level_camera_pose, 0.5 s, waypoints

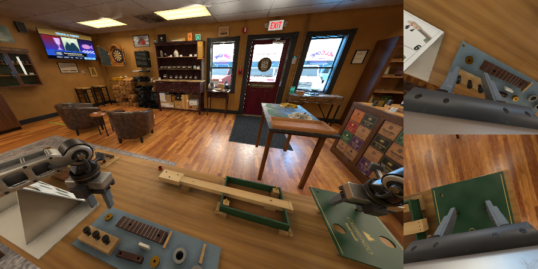R 499 421 308, 14 90 40, 95 0 -32, 64. L -341 413 307, 0 100 0, 100 -1 -6, 50. Base. Camera 515, 0 44 90, 100 0 0
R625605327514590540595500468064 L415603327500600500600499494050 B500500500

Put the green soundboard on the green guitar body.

R606601332529590531571501430054
